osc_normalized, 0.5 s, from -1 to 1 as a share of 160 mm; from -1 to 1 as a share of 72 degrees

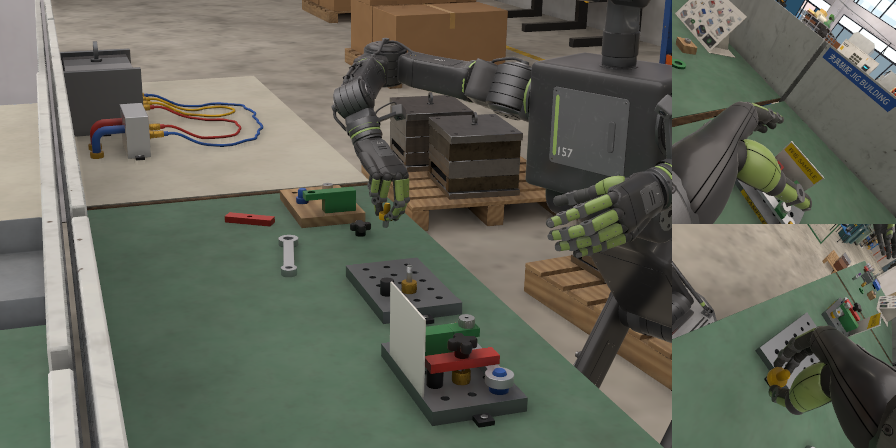R 350 -262 101, 9 -3 -100, 6 100 -2, 21, tips 15 28 124, 24 64 125, 6 63 125, -10 43 55, -22 42 50. L 517 258 265, 53 -78 -32, -83 -56 -1, 96, tips 15 12 123, 21 -106 124, 4 -106 125, -13 -107 122, -28 -104 102. Base. Camera 1610 1066 710, -61 -72 -33, -76 65 -1

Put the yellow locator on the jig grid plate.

[0.103, 0.436, -0.217, 0.005, 0.062, 0.039, 0.87, 0.000, 0.000, 0.000, 0.000, 0.000, 0.000, 0.000, 0.000, 0.000, 0.000, 0.000, 0.000, 0.000, 0.000, 0.000, 0.004, 0.007, -0.003, 0.000, 0.000, 0.000, -1.00, 0.000, 0.000, 0.000, 0.000, 0.000, 0.000, 0.000, 0.000, 0.000, 0.000, 0.000, 0.000, 0.000, 0.000, 0.000, 0.000, 0.000, 0.000]
